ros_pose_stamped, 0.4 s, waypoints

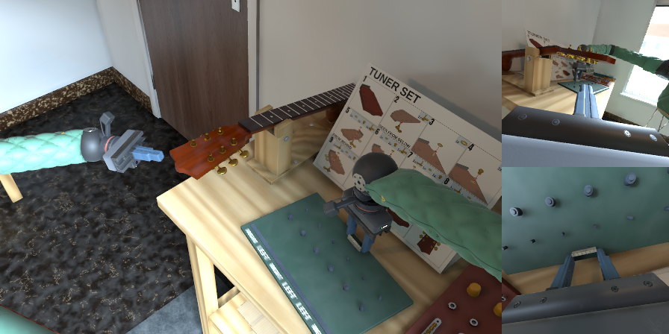R 744 -216 848, 0 0 -100, 56 83 0, 43. L 693 284 934, 6 -98 19, -100 -6 0, 0. Base. Camera 73 -295 1719, 62 33 -71, 46 -89 -1
right_pose: {position: {x: 0.7441, y: -0.2162, z: 0.8481}, orientation: {x: -0.291, y: -0.957, z: 0.000, w: 0.001}}
right_gripper: {position: 0.0429}
left_pose: {position: {x: 0.6931, y: 0.2835, z: 0.9342}, orientation: {x: 0.464, y: -0.438, z: 0.560, w: 0.529}}
left_gripper: {position: 0.0000}
base: {forward: 0.0000, left: 0.0000, turn_left: 0.000}

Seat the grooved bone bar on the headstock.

right_pose: {position: {x: 0.7444, y: -0.2147, z: 0.8562}, orientation: {x: -0.283, y: -0.959, z: 0.001, w: 0.001}}
right_gripper: {position: 0.0331}
left_pose: {position: {x: 0.6930, y: 0.2835, z: 0.9343}, orientation: {x: 0.464, y: -0.439, z: 0.559, w: 0.529}}
base: {forward: 0.0000, left: -0.0001, turn_left: 0.000}
